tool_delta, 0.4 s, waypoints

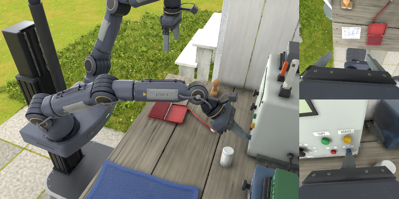R 304 625 591, 72 62 -32, -40 0 -92, 0. L 78 446 972, 0 100 0, -41 0 -91, 110. Camera 1580, -2 61 79, 100 3 0

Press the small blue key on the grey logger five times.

R504500505 L499500500
